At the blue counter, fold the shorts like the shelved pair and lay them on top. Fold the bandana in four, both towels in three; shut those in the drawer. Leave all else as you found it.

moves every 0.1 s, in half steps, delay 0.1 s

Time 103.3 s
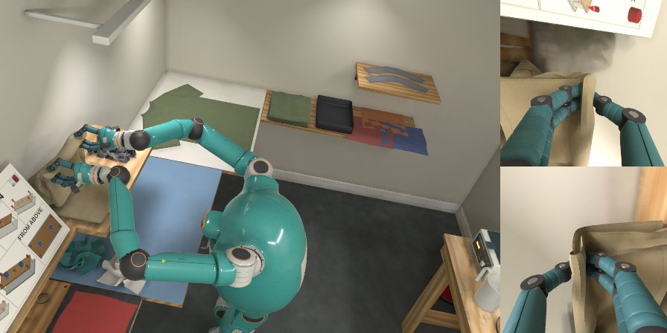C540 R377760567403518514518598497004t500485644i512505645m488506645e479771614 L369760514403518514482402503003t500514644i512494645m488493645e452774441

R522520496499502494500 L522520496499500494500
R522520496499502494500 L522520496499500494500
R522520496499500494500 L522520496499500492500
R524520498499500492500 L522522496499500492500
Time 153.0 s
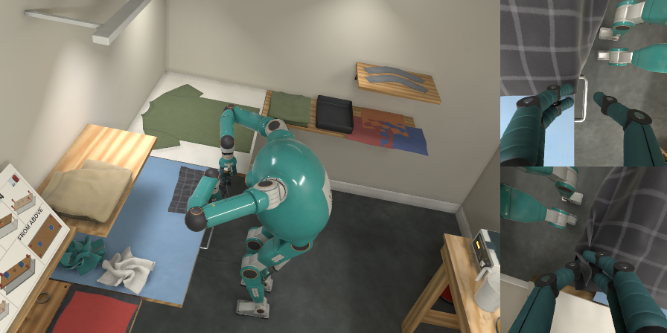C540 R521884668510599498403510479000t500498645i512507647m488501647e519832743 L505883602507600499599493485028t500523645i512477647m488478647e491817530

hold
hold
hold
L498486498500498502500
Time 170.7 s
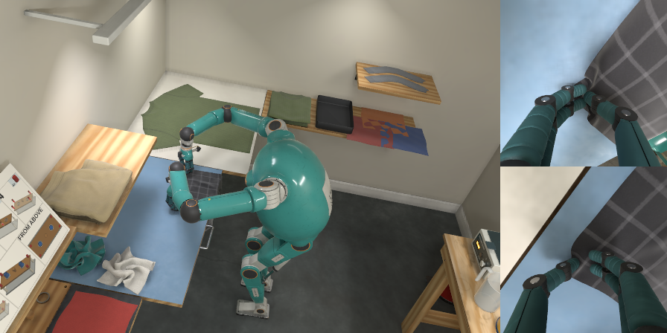C540 R464886680500600499560499420013t500486646i512515647m488516647e513830737 L460887611499600500580500560000t500509646i512496647m488497646e484819542

R501506504t500505500i500498499m500494500
Rt500505500m500495500 Lm500516492
Rt500505500m500495500
R500506502t500505500m500494500
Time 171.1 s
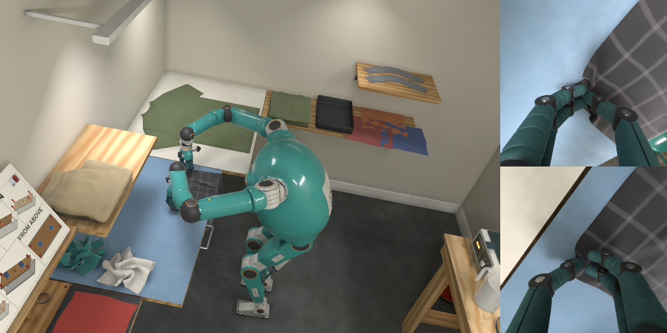C540 R464886681500600499560500420002t500492646i512514647m488508647e513830737 L460887611500600500580500560000t500508646i512496647m488497646e484819542

Rt500505500
Rt500501499m500498499
Rt500510495i500492497m500491496
Rt500518490i500485495m500485493
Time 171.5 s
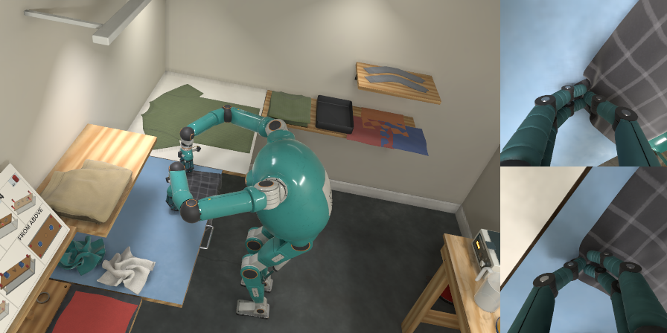C540 R464886681499600499560500420000t500496645i512511646m488506647e513830737 L460887611500600500580500560000t500508646i512496647m488497646e484819542

Rt500523486i500482492m500480490
Rt500519488
Rm500485492
R500506502t500514491i500491496
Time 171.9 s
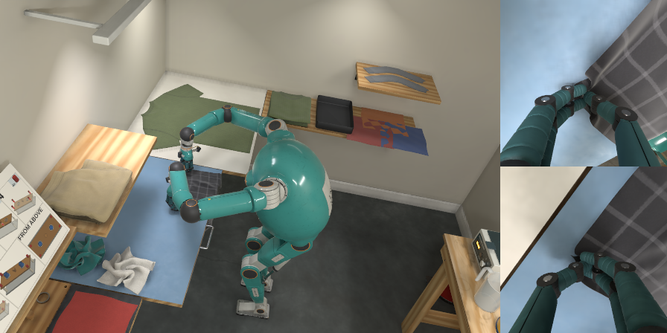C540 R464887681500600499560500420000t500504642i512503643m488501645e513830737 L460887611500600500580500560000t500508646i512496646m488498646e484819542

hold
hold
hold
R498506502
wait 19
R498500500 L498500498
R498496500502500502500 L496496499500500502500
R498490498503500506500 L492488501501500506500
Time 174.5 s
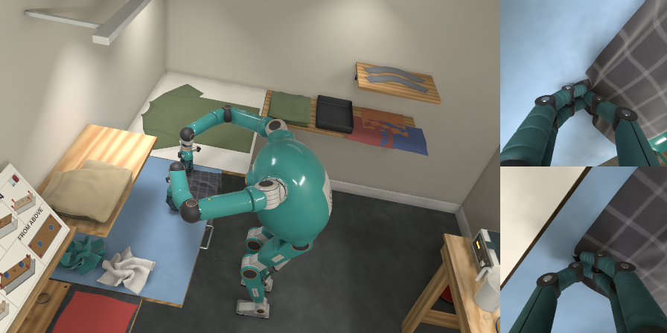C540 R464887681500600499560500420000t500504642i512503643m488501645e513830737 L460887611500600500580500560000t500508646i512496646m488498645e484819542

R497482496501500508500 L490482501501498508500
R495480497501500508500 L488480502501498508500t500479488m500508495
R495482495501500508500 L488480502501500508500
R495484493501500508500 L488482504501500508500
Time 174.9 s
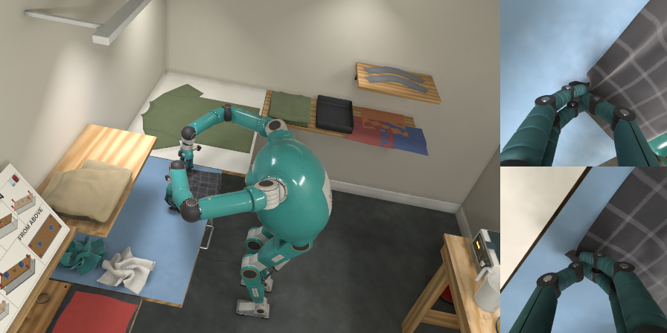C540 R464884680495600501560504420000t500504642i512502643m488501645e513829738 L458884612495600501580504560000t500504644i512496646m488504643e485817541

R495484493501500510500 L486484504501500510500
R495484495501500510500i500492496 L486484504501500510500t500480488
R495484495501500510500 L487484506501500510500
R495484493501500510500m500485492 L487484506501500510500
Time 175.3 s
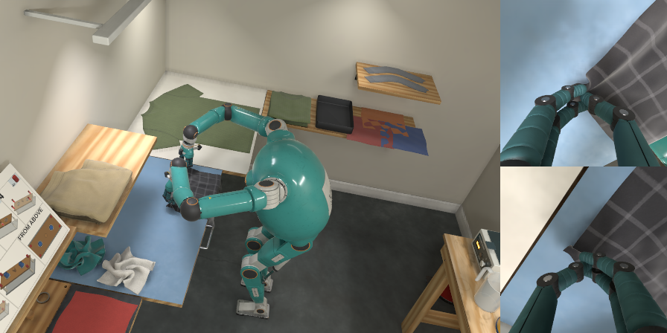C540 R462879679487599502559510420000t500504642i512502643m488501645e513827738 L455879613487599502579509560000t500504644i512496646m488504643e485815541

R495484493501500510500 L487484506501500510500
R495488495501500508500 L488488504501500508500
R495492497501500506500t500510493i500494497m500488494 L492492501501500506500
R498496498 L496496501
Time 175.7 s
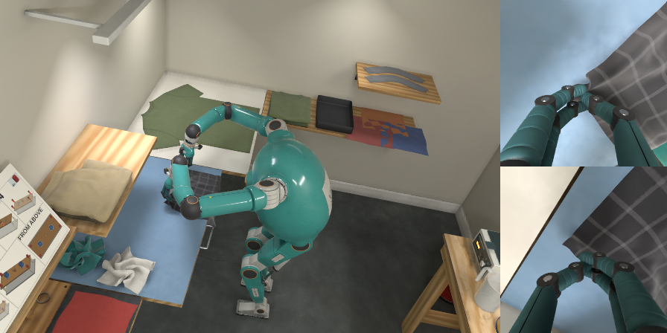C540 R461876678481598503558514420000t500504642i512502643m488501645e513825738 L452876614481598502579514560000t500504644i512496646m488504643e485814541

Rt500508495i500495498m500489495
Rt500504497i500499500m500493497
Rt500498500i500504502m500498499
Rt500493502i500508503m500502501
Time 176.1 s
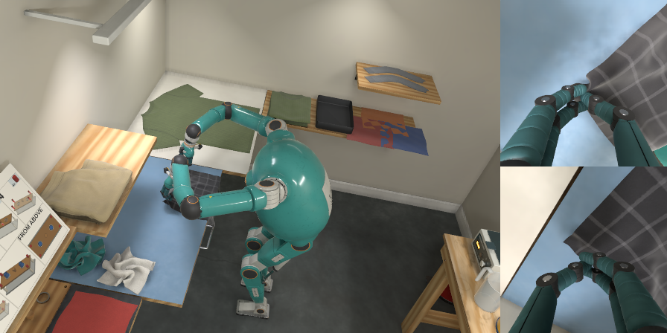C540 R461876677480598503558515420000t500503642i512502644m488502645e513825738 L452876614480598503578515560000t500504644i512496646m488504643e485813541

hold
hold
Ri500508503
Rt500494502m500502501
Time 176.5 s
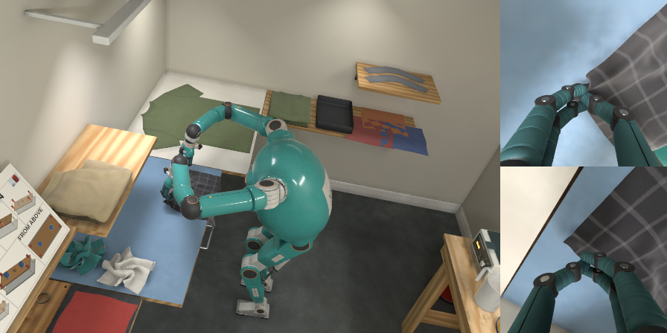C540 R461876678480598503558515420000t500501642i512503644m488503646e513825738 L452876614480598503578515560000t500504644i512496646m488504643e485813541

hold
Ri500509503
Rt500494502
Rm500503501
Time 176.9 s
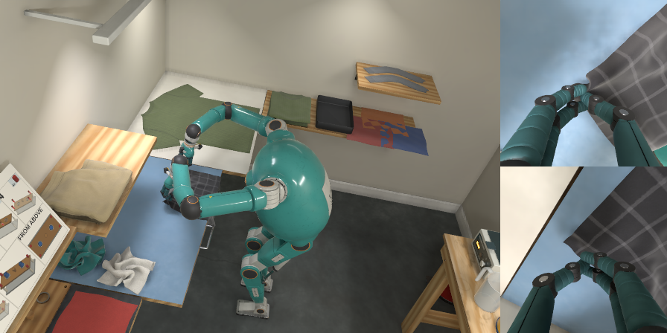C540 R461876678480598503558515420000t500500641i512504644m488503646e513825738 L452876614480598503578514560000t500504644i512496647m488504643e485813541

Rt500493502
Rt500495501
Rt500495501i500500499
Ri500499499m500505502
Ri500498499
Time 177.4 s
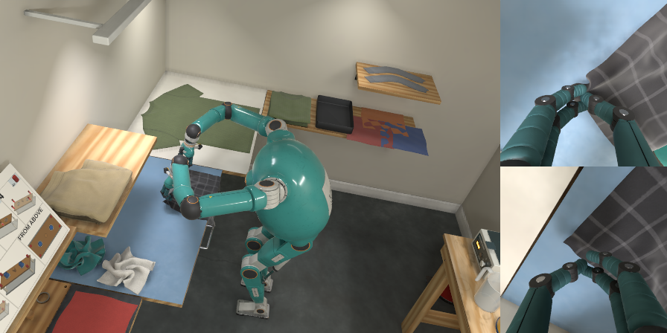C540 R461876678480598503558515420000t500495642i512511646m488503646e513825738 L452876614480598503578514560000t500504644i512496647m488504643e485813541

hold
Rt500492502i500501501m500503501
Rt500495502i500498501m500501501
Rt500497502i500497501
Rt500499501i500495500m500499500
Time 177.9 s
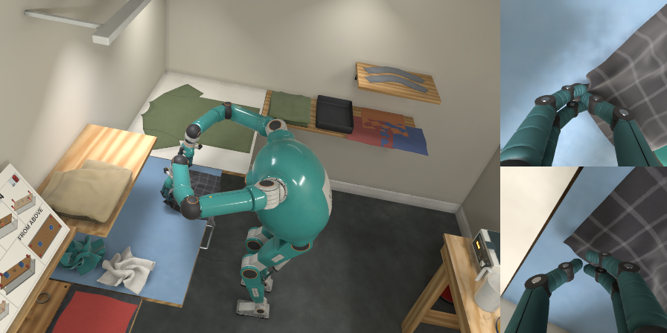C540 R461876678480598503558515420003t500489644i512511647m488507648e513825738 L452876614480598503578514560000t500504644i512496647m488504643e485813541

Rt500501501i500495500m500498499
Rt500502500
Rt500503500
Rt500503500
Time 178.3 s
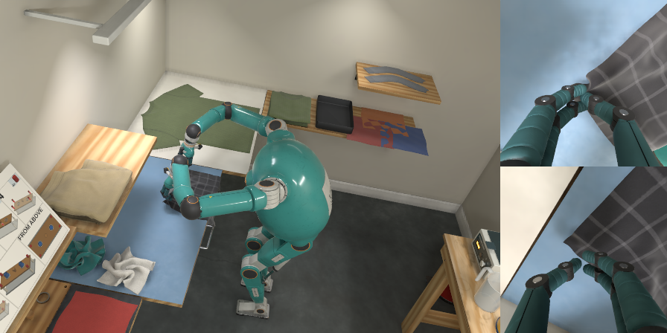C540 R461876678480598503558515420000t500490645i512505647m488506647e513825738 L452876614480598503578514560000t500504644i512496647m488504643e485813541

Rt500503501m500499500
Rt500503501
Rt500507497i500493497m500493497
Rt500514492i500488494m500487494
Rt500516491i500486493m500486493
Rt500515491m500487493
Rt500509496i500493497m500493497
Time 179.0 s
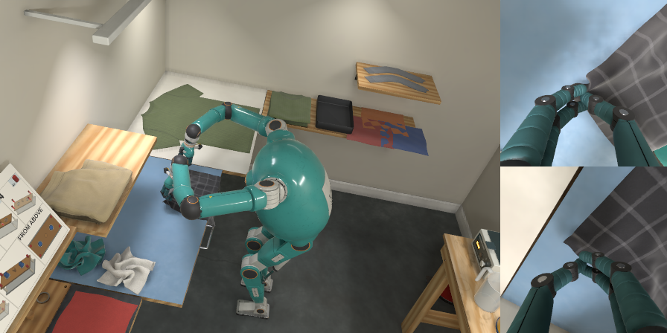C540 R461876678480598503558515420000t500495644i512502646m488502646e513825738 L452876614480598503578514560000t500503644i512496647m488504643e485813541

Rt500501499i500499499m500499499
Rt500498500i500501500m500501500
Rm500501500
hold
R502502500499500496500t500494501i500506501m500506501
R504506501499500490500t500483502i500519502m500519502
R504508501498500488500t500479501i500523501m500523501
R504508501496500488500t500479500i500520500m500520500
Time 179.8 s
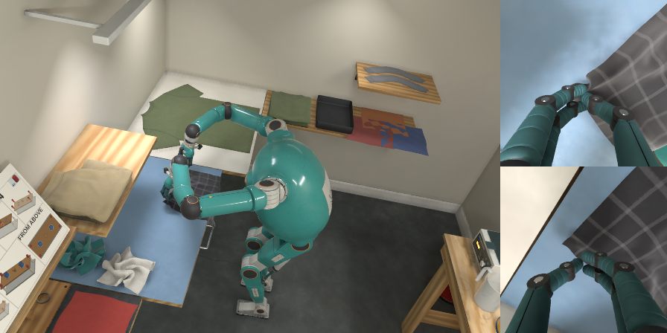C540 R461876678483599503559512420004t500488645i512509647m488509647e513826738 L452876614480598503578514560000t500503644i512496647m488504643e485813541

R504508501497500490500i500516500m500516500
R505508503499500490500t500493500i500509500m500509500
R505508503498500488500
R502508502498500488500
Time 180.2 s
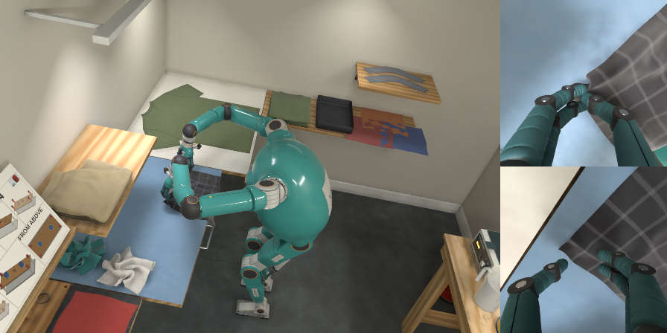C540 R462878678491600501560506420046t500467645i512530647m488530647e512826737 L452876614480598503578515560000t500503644i512496647m488504643e485813541

R502508502498500488500
R504508501498500488500
R504508501
R504508501
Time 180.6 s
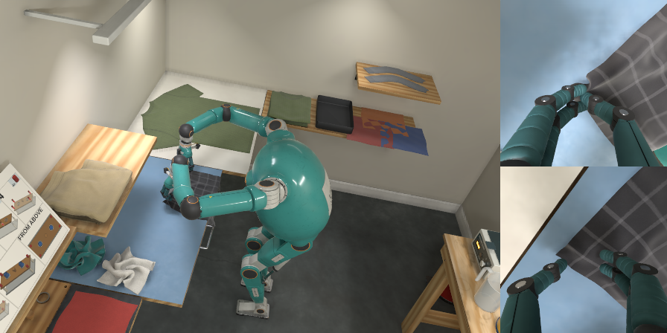C540 R463880678500600499560499420048t500467645i512532647m488532647e511827735 L452876614480598503578514560000t500503644i512496647m488504643e485813541

R502508502
R502510502
R504510501
R504508501
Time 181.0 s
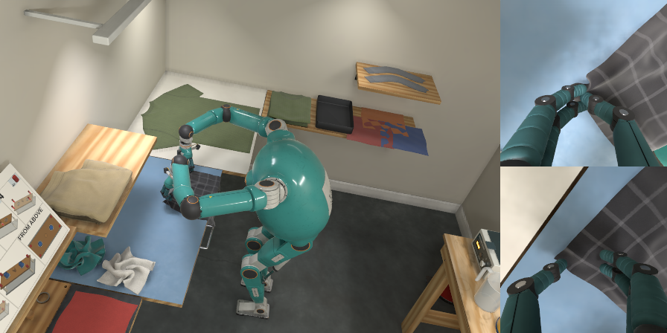C540 R464882679501600499560499420048t500467645i512532647m488532647e512829736 L452876614480598503578514560000t500503644i512496647m488504643e485813541

R502508500
R502510500
R502510502
R502510502
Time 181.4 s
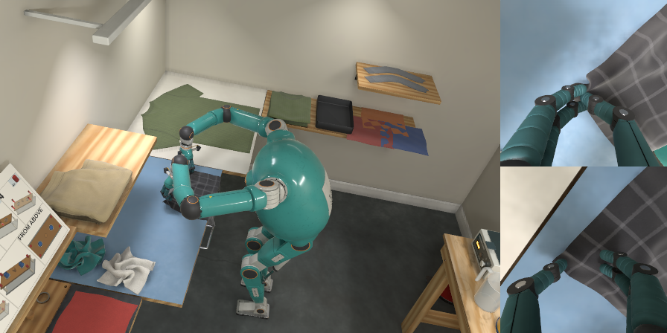C540 R465884679501600499560499420048t500467645i512532647m488532647e512830736 L452876614480598503578514560000t500503644i512496647m488504643e485813541

hold
R502502500
hold
hold
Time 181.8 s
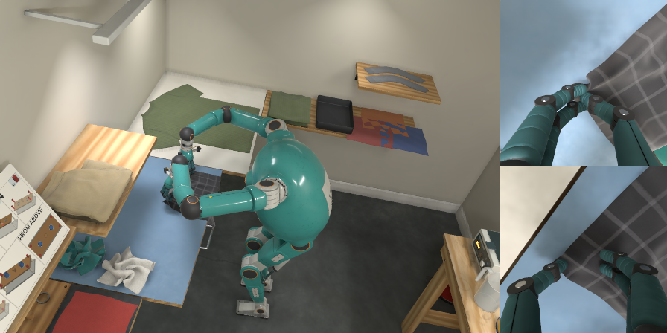C540 R465885679501600499560499420048t500467645i512532647m488532647e513830736 L452876614480598503578514560000t500503644i512496647m488504643e485813541

hold
R500502500
R500506500
R500508500
R500508500
